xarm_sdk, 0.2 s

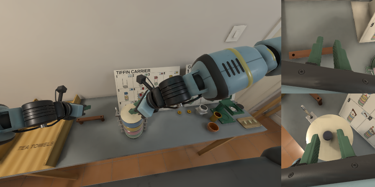R 431 -14 227, 35 55 -76, 84 -54 0, 34. L 520 243 160, 65 -19 -73, -29 -96 0, 21. Base. Head -7 45. Camera 179 -10 567, 70 -9 -71, -13 -99 0
right.set_servo_cartesian([430.7, -13.5, 227.1, 179.6, -40.6, 57.9])
right.set_gripper_position(266)
left.set_servo_cartesian([520.3, 242.8, 160.5, -179.9, -42.9, -16.6])
left.set_gripper_position(163)
base.move(0.0, 0.0, 0.0)
head.move(-7.3, 44.9)

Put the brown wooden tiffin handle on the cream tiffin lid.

right.set_servo_cartesian([449.5, -39.2, 253.2, 179.8, -41.0, 56.8])
left.set_servo_cartesian([521.0, 250.1, 155.3, -180.6, -43.2, -25.2])
left.set_gripper_position(194)
base.move(0.0, -0.2, 0.0)
